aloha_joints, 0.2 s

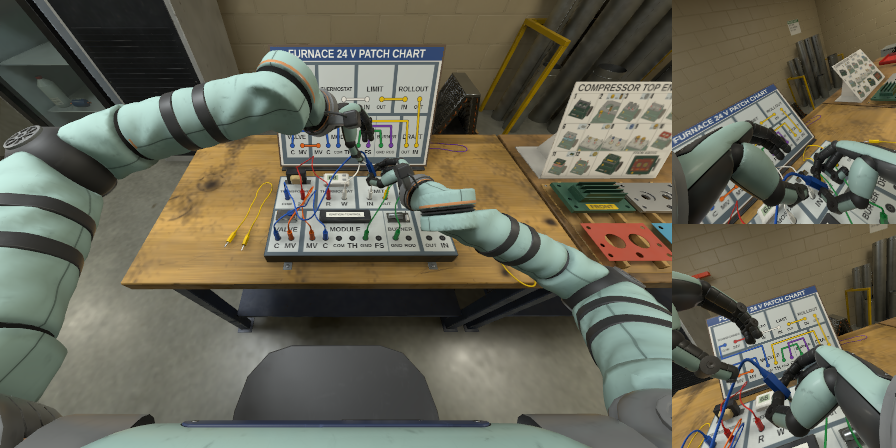R joints 42 47 -40 131 35 -82 151, 497 -75 237, 44 77 -47, 87 -49 0, 3, tips 15 26 90, 16 47 92, 6 37 53. L joints 86 43 -60 108 77 -70 95, 501 -54 302, 2 -45 -89, -93 32 -18, 42, tips 12 -12 105, 20 -67 105, 6 -67 105. Torso joints 274. Base. Head 0 49. Camera 119 -1 572, 58 0 -81, 0 -100 0
[1.494, 0.750, -1.039, 1.886, 1.340, -1.230, 1.665, 0.52, 0.012, -0.012, 0.105, 0.020, -0.067, 0.105, 0.006, -0.067, 0.105, 0.731, 0.821, -0.696, 2.294, 0.613, -1.429, 2.631, 0.04, 0.015, 0.026, 0.090, 0.016, 0.047, 0.092, 0.006, 0.037, 0.053, 0.274, 0.000, 0.000, 0.000, 0.000, 0.851]

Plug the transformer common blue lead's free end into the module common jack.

[1.462, 0.744, -1.029, 1.861, 1.356, -1.171, 1.594, 0.46, 0.013, -0.016, 0.105, 0.020, -0.066, 0.105, 0.006, -0.066, 0.105, 0.732, 0.820, -0.697, 2.294, 0.613, -1.429, 2.631, 0.00, 0.016, 0.033, 0.087, 0.017, 0.040, 0.089, 0.006, 0.037, 0.053, 0.274, 0.000, 0.000, 0.000, 0.001, 0.849]
